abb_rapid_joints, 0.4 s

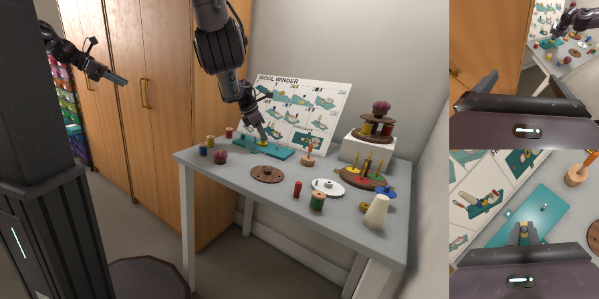R joints 4 18 -21 71 29 -63 -121, 485 -371 52, 22 -47 -86, -91 -42 0, 15. L joints -32 71 -17 115 -10 14 -139, 373 195 226, 49 -72 -49, -80 -59 8, 110. Torso joints 945. Base. Camera -342 -480 347, 87 29 -40, 33 -94 5
T_ROB_R: MoveAbsJ [4.0,17.9,-20.8,71.1,29.3,-62.7,-120.8], vmax, fine, tool0;
T_ROB_R: g_MoveTo 14.8;
T_ROB_L: MoveAbsJ [-31.6,71.2,-17.2,115.1,-10.2,14.4,-139.2], vmax, fine, tool0;
T_ROB_L: g_MoveTo 110.0;
Set_torso [944.6];
Set_base [0.0,0.0,0.0];

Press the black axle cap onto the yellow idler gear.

T_ROB_R: MoveAbsJ [4.1,18.0,-20.8,71.4,29.3,-63.2,-121.0], vmax, fine, tool0;
T_ROB_R: g_MoveTo 27.8;
T_ROB_L: MoveAbsJ [-31.4,71.0,-17.3,115.0,-10.3,14.4,-139.3], vmax, fine, tool0;
Set_base [-0.2,0.1,0.0];
